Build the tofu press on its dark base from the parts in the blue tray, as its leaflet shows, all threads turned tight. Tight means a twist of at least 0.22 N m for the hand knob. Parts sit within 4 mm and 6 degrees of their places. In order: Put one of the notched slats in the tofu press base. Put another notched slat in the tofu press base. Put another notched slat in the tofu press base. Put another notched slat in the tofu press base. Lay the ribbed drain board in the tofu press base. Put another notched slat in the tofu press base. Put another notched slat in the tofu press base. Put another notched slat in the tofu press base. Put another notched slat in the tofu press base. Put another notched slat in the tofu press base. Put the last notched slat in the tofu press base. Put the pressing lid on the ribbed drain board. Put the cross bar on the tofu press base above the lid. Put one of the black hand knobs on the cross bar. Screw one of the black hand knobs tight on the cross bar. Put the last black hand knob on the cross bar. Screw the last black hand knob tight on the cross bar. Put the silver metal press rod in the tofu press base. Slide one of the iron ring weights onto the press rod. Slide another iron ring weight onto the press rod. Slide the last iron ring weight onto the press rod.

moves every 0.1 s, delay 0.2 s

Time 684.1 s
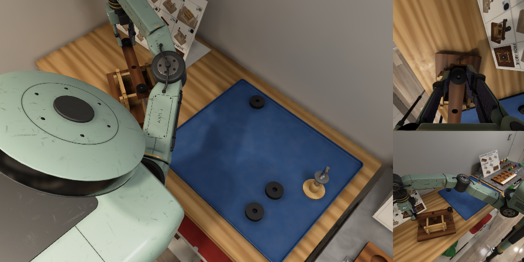C555 R439711498500600500595500531032e484676424

R500501499500555500500
R500501499500555501500
R500501499500554501500
R500501499500555501500
R500501499500554501500
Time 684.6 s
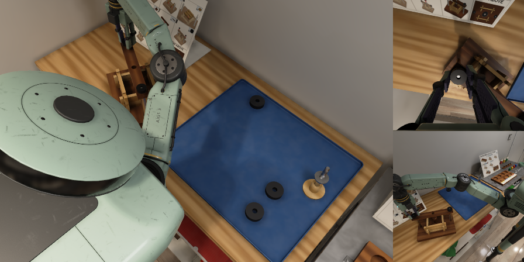C555 R439711498500600500577500437032e484674423

R500501499500555501500
R500501499500556500500
R500501499500554500500
R500501499500555500500
R500501499500551500500
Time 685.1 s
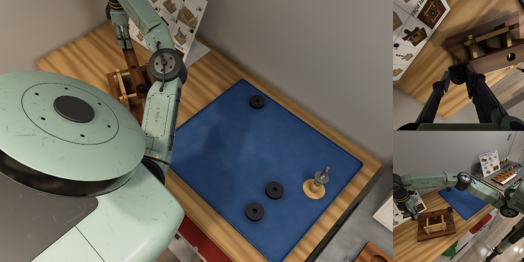C555 R439711498500600500490500401032e484672423

R500501499500533500500
R500501500500512500500
hold
hold
R500501500500500500510
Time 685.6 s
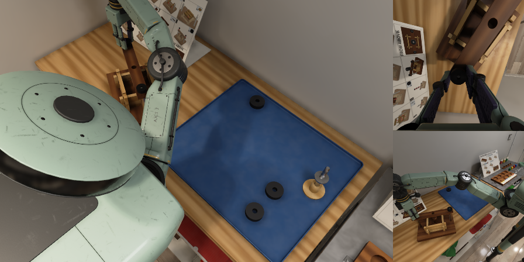C555 R439711498500600499436500423032e484670422

R500501500500500500509
hold
hold
R499500500501496500500
R500500500500478500500
R500499500500458500500
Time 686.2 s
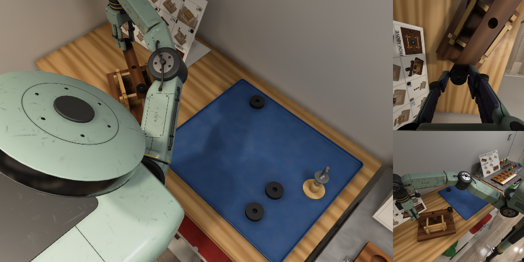C555 R440711498500600499436499423041e484671422

R500500500500448500500
R500500500500445500500
R500500500500446499500
R500500500500445499500
R500500500500446500500
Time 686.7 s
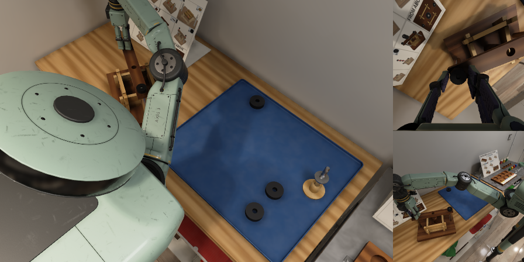C555 R439711498500600500501500400041e484672423

R500500500500445500500
R500500500500445500500
R500500500500445500500
R500500500500445500500
R500500500500446499500
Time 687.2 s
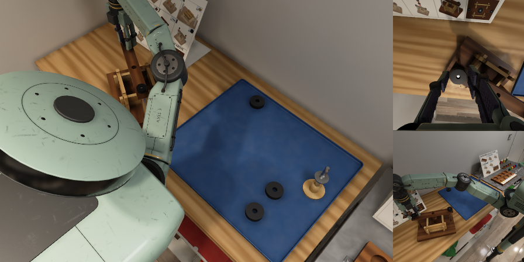C555 R439711498500600500578500437041e485674423

R500500500500446499500
R500500500500445500500
R500500500500444500500
R500500500500445500500
R500500500500445499500
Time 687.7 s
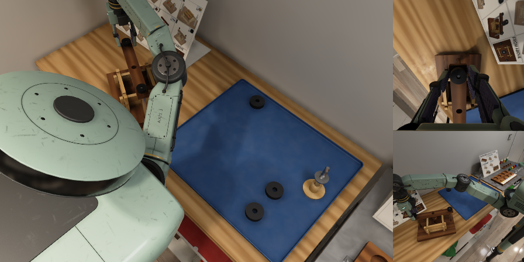C555 R439711498500600500595500530041e485676424

R500500500500446499500
R500500500500445500500
R500500500500445500500
R500500500500446499500
R500500500500445499500
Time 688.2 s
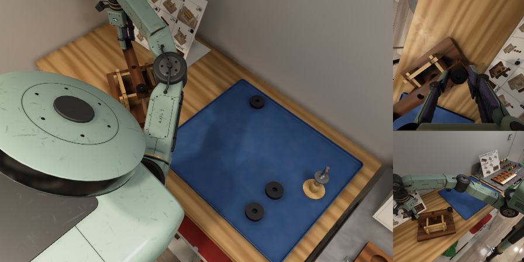C555 R439711498500600500517500599041e485677424

R500500500500445500500
R500500500500445500500
R500500500500446499500
R500500500500445499500
R500500500500444499500
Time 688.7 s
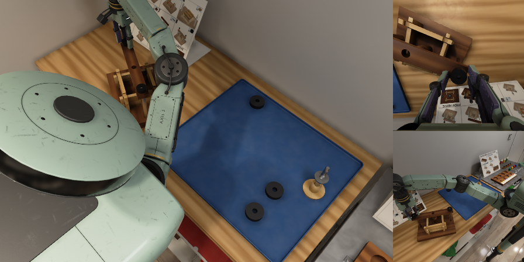C555 R439711498499600500428499569041e486678425

R500500500500448500500
R500500500499467500500
hold
R500500500500498499500
hold
